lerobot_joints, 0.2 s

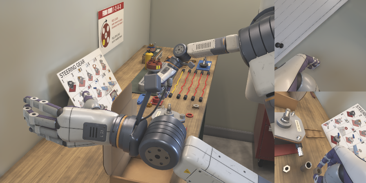R joints 45 49 -57 54 107 -55 -75, 586 -393 102, 0 0 -100, 53 85 0, 5, tips 15 32 124, 15 61 125, 7 44 63, -10 42 56, -22 42 51. L joints -33 18 49 135 54 -24 75, 399 466 458, 91 -40 3, -40 -91 -9, 96, tips 15 12 123, 21 -106 124, 4 -106 125, -13 -107 122, -28 -104 102. Torso joints 927. Base. Camera -20 886 725, 46 -79 -39, -86 -51 2
{"right_j1.pos": 44.8, "right_j2.pos": 49.3, "right_j3.pos": -57.3, "right_j4.pos": 54.4, "right_j5.pos": 107.2, "right_j6.pos": -55.3, "right_j7.pos": -75.3, "right_grip.pos": 6, "right_thumb_x.pos": 15.4, "right_thumb_y.pos": 32.5, "right_thumb_z.pos": 123.8, "right_index_x.pos": 15.4, "right_index_y.pos": 61.3, "right_index_z.pos": 125.0, "right_middle_x.pos": 6.8, "right_middle_y.pos": 44.4, "right_middle_z.pos": 62.9, "right_ring_x.pos": -10.4, "right_ring_y.pos": 42.0, "right_ring_z.pos": 56.3, "right_little_x.pos": -21.9, "right_little_y.pos": 41.8, "right_little_z.pos": 50.7, "left_j1.pos": -32.7, "left_j2.pos": 18.4, "left_j3.pos": 49.3, "left_j4.pos": 135.5, "left_j5.pos": 54.1, "left_j6.pos": -23.8, "left_j7.pos": 75.4, "left_grip.pos": 100, "left_thumb_x.pos": 15.0, "left_thumb_y.pos": 12.0, "left_thumb_z.pos": 123.1, "left_index_x.pos": 21.1, "left_index_y.pos": -105.6, "left_index_z.pos": 124.2, "left_middle_x.pos": 4.0, "left_middle_y.pos": -106.2, "left_middle_z.pos": 125.3, "left_ring_x.pos": -12.6, "left_ring_y.pos": -106.9, "left_ring_z.pos": 121.5, "left_little_x.pos": -28.1, "left_little_y.pos": -104.4, "left_little_z.pos": 102.2, "t1.pos": 927.5, "forward.pos": 0.0, "left.pos": 0.0, "turn_left.pos": 0.0}

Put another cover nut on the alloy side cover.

{"right_j1.pos": 46.1, "right_j2.pos": 49.1, "right_j3.pos": -57.4, "right_j4.pos": 56.2, "right_j5.pos": 107.0, "right_j6.pos": -61.4, "right_j7.pos": -81.0, "right_grip.pos": 0, "right_thumb_x.pos": 16.2, "right_thumb_y.pos": 45.2, "right_thumb_z.pos": 119.5, "right_index_x.pos": 17.3, "right_index_y.pos": 49.3, "right_index_z.pos": 120.7, "right_middle_x.pos": 6.8, "right_middle_y.pos": 44.4, "right_middle_z.pos": 62.8, "right_ring_x.pos": -10.6, "right_ring_y.pos": 42.1, "right_ring_z.pos": 56.2, "right_little_x.pos": -21.5, "right_little_y.pos": 41.9, "right_little_z.pos": 50.5, "left_j1.pos": -32.7, "left_j2.pos": 18.4, "left_j3.pos": 49.3, "left_j4.pos": 135.5, "left_j5.pos": 54.2, "left_j6.pos": -23.7, "left_j7.pos": 75.3, "left_grip.pos": 100, "left_thumb_x.pos": 15.0, "left_thumb_y.pos": 12.0, "left_thumb_z.pos": 123.1, "left_index_x.pos": 21.1, "left_index_y.pos": -105.6, "left_index_z.pos": 124.2, "left_middle_x.pos": 4.0, "left_middle_y.pos": -106.2, "left_middle_z.pos": 125.3, "left_ring_x.pos": -12.6, "left_ring_y.pos": -106.9, "left_ring_z.pos": 121.5, "left_little_x.pos": -28.2, "left_little_y.pos": -104.4, "left_little_z.pos": 102.2, "t1.pos": 927.5, "forward.pos": -0.3, "left.pos": 0.0, "turn_left.pos": 0.0}
